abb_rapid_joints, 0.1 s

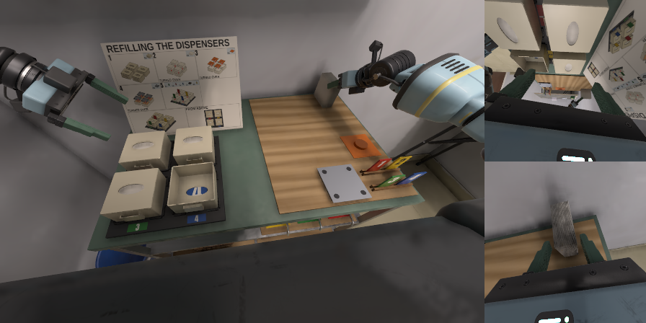R joints 107 55 -82 68 -110 39 20, 739 -468 954, 76 1 -64, 0 -100 0, 56. L joints 139 56 -112 88 139 -70 101, 543 259 1042, 0 -64 -77, 98 -14 11, 110. Torso joints 407. Base. Head -8 55. Camera 185 -10 1301, 57 -8 -82, -14 -99 0
T_ROB_R: MoveAbsJ [106.5,55.3,-82.3,68.5,-110.3,39.0,20.3], vmax, fine, tool0;
T_ROB_R: g_MoveTo 55.7;
T_ROB_L: MoveAbsJ [139.2,56.3,-112.1,87.6,139.1,-70.2,101.0], vmax, fine, tool0;
T_ROB_L: g_MoveTo 109.8;
Set_torso [406.8];
Set_base [0.0,0.0,0.0];
Set_head [-7.9,54.9];

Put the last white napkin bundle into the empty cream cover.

T_ROB_R: MoveAbsJ [105.0,49.9,-81.8,59.2,-107.4,36.4,15.0], vmax, fine, tool0;
